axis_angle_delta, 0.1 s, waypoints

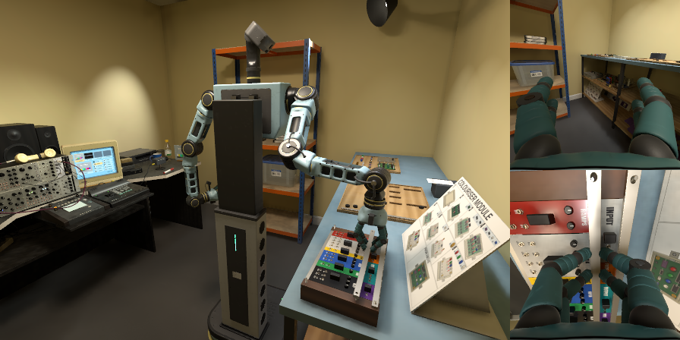R -215 -535 926, -1 0 -100, -8 -100 0, 7, tips 19 -11 130, 19 12 131, -19 13 130, -19 -11 130. L 204 260 848, 83 -54 10, -55 -83 4, 112, tips 19 66 131, 19 -66 131, -19 -66 131, -19 66 131. Base. Camera -1035 -530 1401, 86 42 -28, 44 -90 -2

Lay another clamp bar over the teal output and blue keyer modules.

right position: 0.0 0.0 -0.4; rotation: -0.83 -0.49 0.27 0.5; gripper: 0.0; thumb: 0.0 2.3 -1.2; index: 0.0 -3.6 -2.4; middle: 0.0 -3.5 -2.3; ring: 0.0 3.4 -2.4
left position: 0.0 0.0 0.0; rotation: -0.24 0.97 0.04 0.1
base: 0.0 0.1 0.0
